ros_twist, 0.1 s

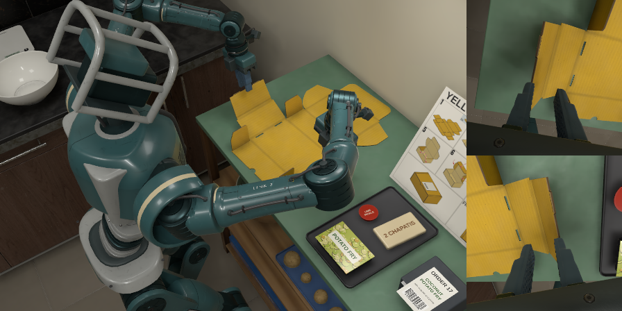R 508 -152 138, -2 13 -99, 7 -99 -13, 26. L 479 230 137, 2 -14 -99, 7 -99 14, 26. Base. Camera -128 -897 1243, 29 61 -74, 85 -52 -10

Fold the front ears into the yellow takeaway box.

right_twist: {linear: {x: -0.152, y: -0.067, z: 0.015}, angular: {x: -0.51, y: -0.03, z: 0.00}}
right_gripper: {position: 0.026}
left_twist: {linear: {x: -0.163, y: 0.039, z: 0.015}, angular: {x: 0.48, y: 0.03, z: 0.00}}
left_gripper: {position: 0.026}
cmd_vel: {linear: {x: 0.000, y: 0.000}, angular: {z: 0.00}}
